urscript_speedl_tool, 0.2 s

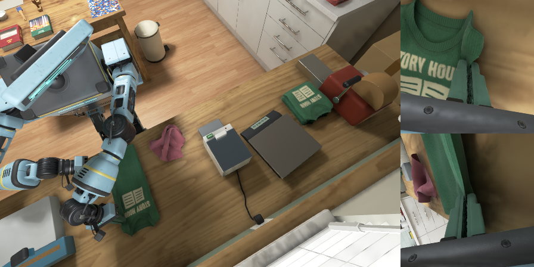R -502 840 230, 78 59 19, -54 80 -28, 3. L -381 837 0, 34 93 -13, -85 25 -45, 4. Base. Camera 874, -6 91 41, 100 7 0

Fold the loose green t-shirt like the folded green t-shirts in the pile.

speedl(in_tool([0.005, 0.029, -0.018, -0.16, 0.01, -0.04]), a=5) # right
rq_move(249) # right
speedl(in_tool([-0.003, 0.038, 0.002, -0.18, -0.03, -0.05]), a=5) # left
rq_move(247) # left
set_base([0.000, 0.000, 0.00])
